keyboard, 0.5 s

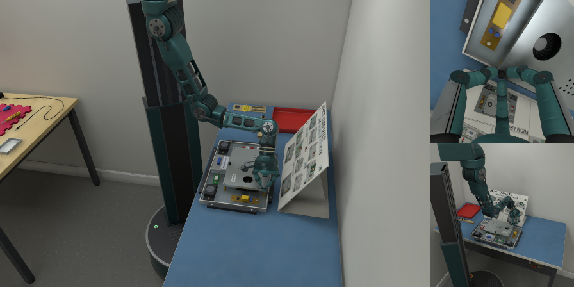R 151 974 965, 0 100 1, 21 -1 98, 16, tips 0 -17 152, 15 9 151, -13 8 150. Base. Camera 1043, -3 62 79, 100 5 0

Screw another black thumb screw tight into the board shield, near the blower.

> q50 x1 thumb 0 0 1 index -1 -1 1 middle -2 1 2
